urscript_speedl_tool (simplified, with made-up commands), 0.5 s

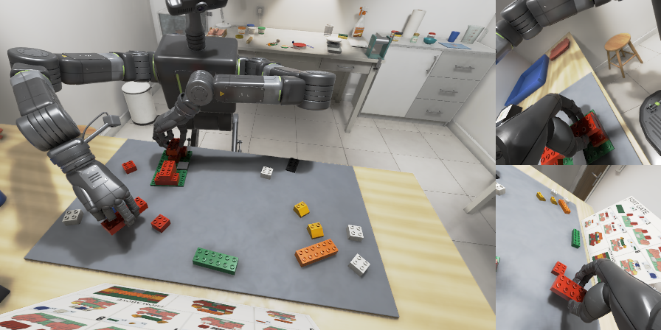R -260 453 316, 0 100 1, 81 0 -58, 27, tips 15 25 124, 24 68 125, 7 68 125, -10 43 56, -22 42 51. L -211 456 585, 0 100 0, 100 0 1, 27, tips 15 -25 124, 24 -67 125, 6 -68 125, -10 -43 56, -22 -41 51. Base. Camera 525, 4 68 74, 100 -5 0

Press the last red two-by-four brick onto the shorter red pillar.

right: speedl(in_tool([0.001, 0.001, 0.001, 0.00, 0.00, 0.00]), a=5)
right: rq_move(223)
right: set_thumb([0.001, 0.006, -0.001])
right: set_index([-0.001, -0.005, -0.001])
right: set_middle([-0.001, -0.002, 0.000])
right: set_ring([0.000, 0.000, 0.000])
right: set_little([0.000, 0.000, 0.000])
left: speedl(in_tool([-0.002, -0.001, 0.009, 0.00, 0.00, -0.04]), a=5)
left: rq_move(224)
left: set_thumb([0.000, 0.003, 0.000])
left: set_index([0.000, -0.002, 0.001])
left: set_middle([-0.002, -0.003, 0.000])
left: set_ring([0.000, 0.000, 0.000])
left: set_little([0.000, 0.000, 0.000])
set_base([0.000, 0.000, 0.000])
